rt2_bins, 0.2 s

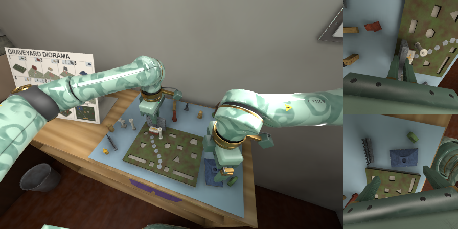R 359 -97 898, 0 1 -100, -98 -18 0, 105. L 501 113 886, 0 0 -100, -98 21 0, 11. Base. Camera 183 10 1281, 66 8 -74, 12 -99 0

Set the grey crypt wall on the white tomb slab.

0 122 118 109 127 128 105 12 128 128 128 128 128 128 255 128 128 128
